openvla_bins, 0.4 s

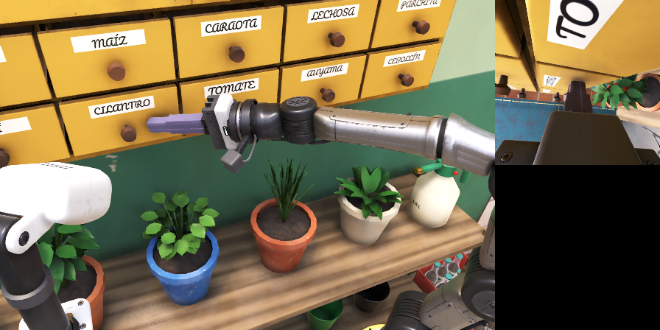R -151 -66 669, -96 0 29, 21 70 68, 0. Camera 1662, 2 -79 -62

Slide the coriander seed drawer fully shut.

152 137 116 122 121 131 147
